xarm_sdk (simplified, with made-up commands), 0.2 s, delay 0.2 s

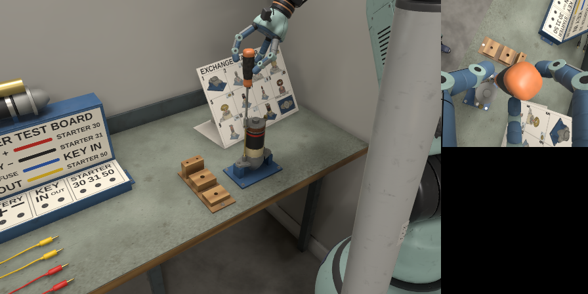R 503 -46 383, 2 63 -78, 100 -3 0, 54, tips 0 -35 146, 30 17 146, -30 17 147. Base. Camera -173 501 744, 67 -45 -59, -56 -83 -1
arm.set_servo_cartesian([503.3, -46.5, 382.6, -180.0, -38.8, 88.5])
arm.set_gripper_position(321)
arm.move_thumb(0.0, -35.0, 146.3)
arm.move_index(30.2, 17.5, 146.4)
arm.move_middle(-30.1, 17.2, 146.7)
base.move(0.0, 0.0, 0.0)

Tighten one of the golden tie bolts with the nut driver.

arm.set_servo_cartesian([501.0, -44.0, 386.4, -180.4, -18.6, 115.4])
arm.set_gripper_position(323)
arm.move_thumb(0.0, -35.6, 145.9)
arm.move_index(30.3, 17.7, 146.4)
arm.move_middle(-30.2, 17.5, 146.0)
base.move(0.1, 0.1, 0.0)
